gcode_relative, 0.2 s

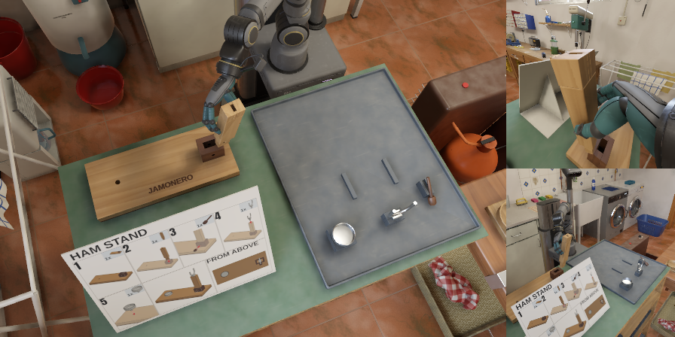R 433 -341 225, 64 5 -76, 19 -98 10, 40, tips 12 12 104, 17 64 105, 3 65 105. Base. Camera 895 -456 1087, -36 14 -92, 34 94 1

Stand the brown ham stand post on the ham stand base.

G91 G1 X-17.5 Y-22.6 Z-1.0 A2.5 B-4.4 C-4.7 S25.2
